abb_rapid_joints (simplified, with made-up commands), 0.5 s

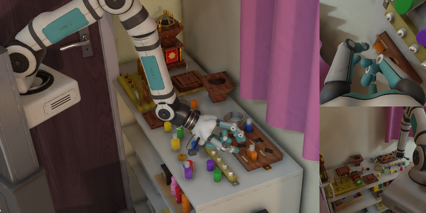R joints 49 54 115 14 -49 -107, 444 -507 88, 42 -75 -51, 79 58 -21, 30, tips 0 -27 147, -21 7 88, -10 -13 112, -15 21 147, -39 -13 146. Torso joints 766. Base. Camera -594 -1286 1115, 57 61 -55, 69 -72 -8
MoveAbsJ [48.9,54.2,115.0,13.7,-48.7,-107.0], v10, fine, tool0;
g_MoveTo 30.2;
Set_thumb [0.0,-26.6,146.5];
Set_index [-21.4,7.2,87.6];
Set_middle [-10.1,-13.5,112.0];
Set_ring [-15.3,20.9,146.6];
Set_little [-38.7,-13.0,146.5];
Set_torso [766.2];
Set_base [0.0,0.0,0.0];

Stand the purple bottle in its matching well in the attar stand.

MoveAbsJ [58.7,51.3,130.4,4.6,-63.0,-106.9], v300, fine, tool0;
g_MoveTo 32.3;
Set_thumb [0.0,-27.1,146.7];
Set_index [-20.1,6.6,93.4];
Set_middle [-11.5,-16.4,104.8];
Set_ring [-15.4,20.9,146.5];
Set_little [-38.6,-13.0,146.4];
